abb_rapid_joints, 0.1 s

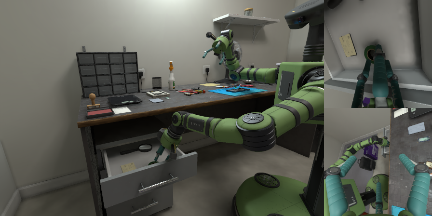R joints 85 44 -29 103 -71 90 -2, 449 -111 508, 27 79 -55, 94 -34 -3, 102. L joints 63 41 -73 78 57 -62 4, 639 243 54, 44 -5 -89, -52 -83 -21, 43. Torso joints 428. Camera 385 865 483, 35 -90 -27, -94 -35 -3
T_ROB_R: MoveAbsJ [84.5,43.8,-28.6,103.3,-71.1,90.4,-1.6], vmax, fine, tool0;
T_ROB_R: g_MoveTo 101.9;
T_ROB_L: MoveAbsJ [63.3,40.7,-72.5,77.5,56.9,-61.9,3.8], vmax, fine, tool0;
T_ROB_L: g_MoveTo 43.1;
Set_torso [428.0];

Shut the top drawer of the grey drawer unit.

T_ROB_R: MoveAbsJ [84.3,43.9,-28.6,103.5,-71.1,90.3,-1.6], vmax, fine, tool0;
T_ROB_R: g_MoveTo 102.0;
T_ROB_L: MoveAbsJ [66.7,45.9,-70.6,86.9,59.1,-67.9,6.7], vmax, fine, tool0;
Set_torso [429.1];
